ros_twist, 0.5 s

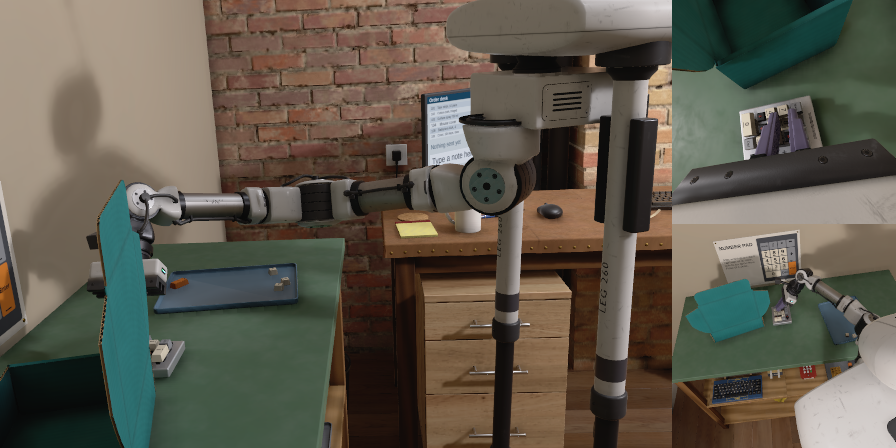R 878 -19 50, 20 59 -78, 94 -34 -2, 13. Base. Camera 832 965 475, -29 -92 -27, -95 31 -5

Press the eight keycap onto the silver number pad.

twist: {linear: {x: 0.000, y: 0.000, z: 0.003}, angular: {x: 0.00, y: 0.00, z: 0.00}}
gripper: {position: 0.028}
cmd_vel: {linear: {x: 0.000, y: 0.000}, angular: {z: 0.000}}
